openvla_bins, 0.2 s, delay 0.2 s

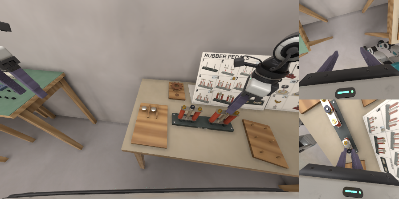R 359 42 439, 0 67 74, 66 -56 50, 19. L -459 -28 386, 0 66 75, 98 15 -13, 92. Base. Head -1 48. Camera 498, 0 -67 -75

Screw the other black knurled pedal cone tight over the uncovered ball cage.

128 127 128 130 124 124 68 128 128 128 128 128 128 183 128 128 128 128 128
